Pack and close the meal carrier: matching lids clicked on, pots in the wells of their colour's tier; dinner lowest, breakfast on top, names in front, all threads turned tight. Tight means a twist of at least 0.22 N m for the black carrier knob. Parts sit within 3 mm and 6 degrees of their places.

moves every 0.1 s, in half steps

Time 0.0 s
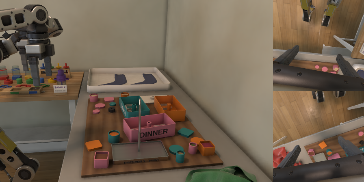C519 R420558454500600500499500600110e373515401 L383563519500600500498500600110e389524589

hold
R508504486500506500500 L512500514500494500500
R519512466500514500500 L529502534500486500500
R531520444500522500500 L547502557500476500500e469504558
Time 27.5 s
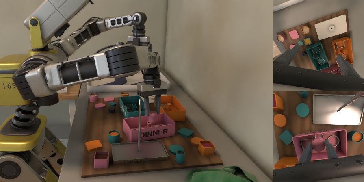C519 R519599473505599487408500461036e492531413 L506564567500600500593500462110e443524598

R500546500
R500554500
R500550500
R500538500
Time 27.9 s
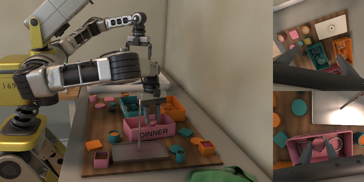C519 R519608473505599487408500461036e493536414 L506564567500600500593500462110e443524598

R500528500
R500524500
R500526500
R500516500
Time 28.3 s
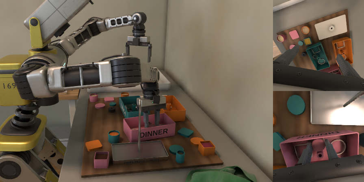C519 R519615473505599487408500461036e494539415 L506564567500600500593500462110e443524598

hold
R500502500
hold
R500502500500500500510
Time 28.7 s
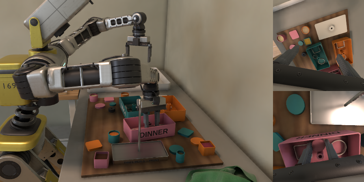C519 R519615473505599487408500461037e494539415 L506564567500600500593500462110e443524598

R500502500500500500509
hold
hold
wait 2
R502476498 L483484494496508501500
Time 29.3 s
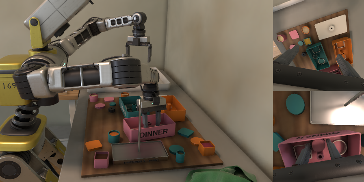C519 R519616473505599487408500461045e494539415 L506564567500600500592500462110e443524598

R503452494 L463472489494516503500
R508432481502500502500 L444474483489524505500
R519430464504500502500 L430484477487530508461
R529442443506500503500 L422492476487534510500
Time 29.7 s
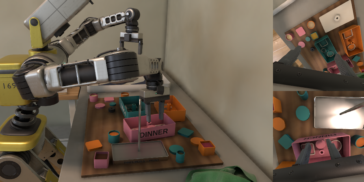C519 R522602467504599489408500461045e492534410 L493559563495600492583500445084e437524601

R533460428508500503500 L420498478487534510500
R533474417510500503500 L422500478487534510500
R523482412508500503500 L422500478488534513500
R505488412508500503500 L420500478488534513500e472508513
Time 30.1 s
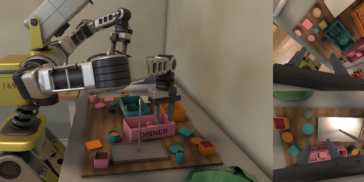C519 R528597452502600495408500461045e486534396 L479559559486598486569500428071e431528606

R488492418508500503500 L420502478490534515500
R480496435506500503500 L420512478490534515500
R478498455504500502500e469500460 L422528480490532515500
R485500478 L433558485492528513500
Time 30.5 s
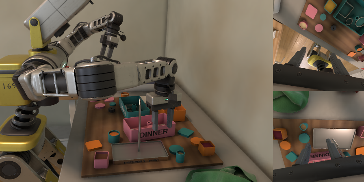C519 R524595437500600500408500461045e478535383 L460563553471594484547500412071e425531608

L447584487495522509500
R500500500 L469602492497514508500
L486608496
L496610499e495530505
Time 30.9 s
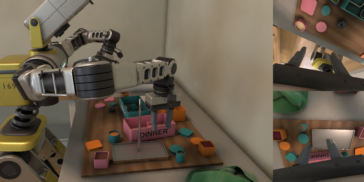C519 R524595437500600500408500461045e477535382 L454582552465593485539500408071e423540611

L500608500e498522504
L500608500
L500604500
L502586500
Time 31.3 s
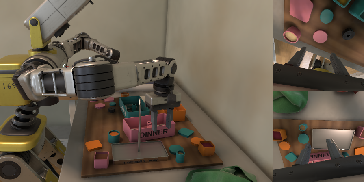C519 R524595437500600500408500461045e477535382 L453608552465592485539500408071e423545611

L502562500
L502534500
hold
hold
hold
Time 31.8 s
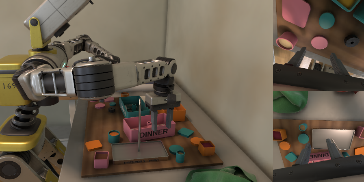C519 R524595437500600500408500461045e477535382 L454614552465593485539500408071e425547611

hold
L498514502500502500500
L498526502
L500530500
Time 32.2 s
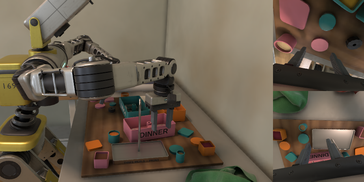C519 R524595437500600500408500461045e477535382 L454618552465593486538500408071e425548611

L500528500
L500530500
L500530500
L500520500
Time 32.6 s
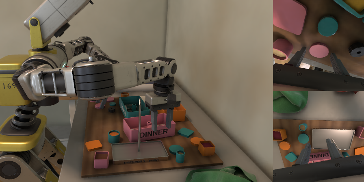C519 R524595437500600500408500461045e477535382 L453624552465593486538500408071e427550611

hold
hold
L500498500500500500460
L500498500500500500460
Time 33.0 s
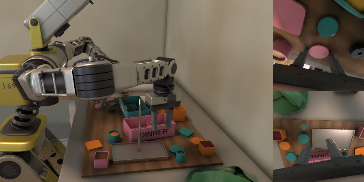C519 R524595437500600500408500461045e477535382 L453624552465593486538500408055e427550611

L500500500500500500460
L500500500500500500490
L500500500500500500490
L500500500500500500490
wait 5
L500478502
L497454508500504500500
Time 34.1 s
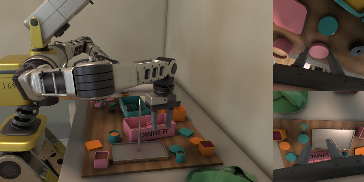C519 R524595437500600500408500461045e477535382 L453621552465593486538500408054e426550611

L490438519500512500500
L482434532500522500500
L477448541500528500500
L474468547500532502500
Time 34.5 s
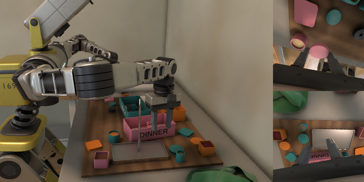C519 R524595437500600500408500461045e477535382 L449609559464593491522499402054e418548613

L476484549500534502500
L476492547502532500500
L476494547502532500500
L476494545500530500500
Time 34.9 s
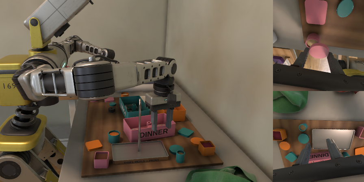C519 R524595437500600500408500461045e477535382 L444607570463593501498500400054e409550614

L481496536500524502500
L487498527502518500500
L492500513502510500500
L498500504
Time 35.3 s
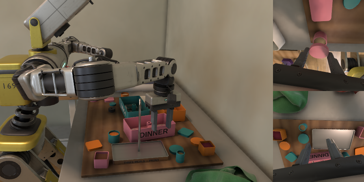C519 R524595437500600500408500461045e477535382 L441607574463593505487500401054e403551614

hold
hold
L500512500
L500526502498500500500
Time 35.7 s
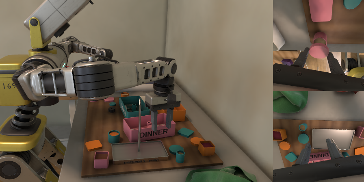C519 R524595437500600500408500461045e477535382 L441608574463593505487500401054e404551614

L500530502
L500526500
L502522500
L502520500
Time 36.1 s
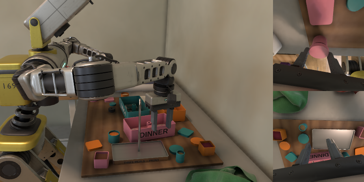C519 R524595437500600500408500461045e477535382 L442613575463593504487499401054e404552614

L500520500
L500518500
L500510500
hold
hold
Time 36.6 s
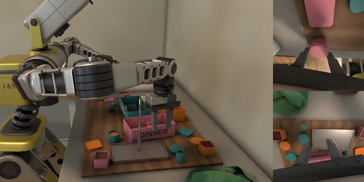C519 R524595437500600500408500461045e477535382 L442616575463593505487500401054e405552614

L500508500
L500512500
L500516500
L498518500
L498518500
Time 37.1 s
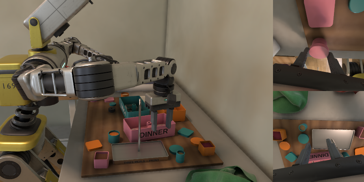C519 R524595437500600500408500461045e477535382 L442617574462593505487500401055e405552614

hold
hold
L498508500
L500502500498500500510
L500502502500500500506
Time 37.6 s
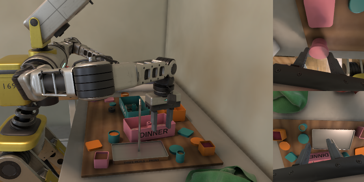C519 R524595437500600500408500461045e477535382 L442617574462593505487500401054e405552614

hold
hold
L498496498
L496482499
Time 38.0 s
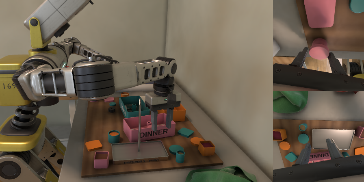C519 R524595437500600500408500461045e477535382 L442617575462593505487500401060e405552614

L496470499
L496476499
L498490500
hold
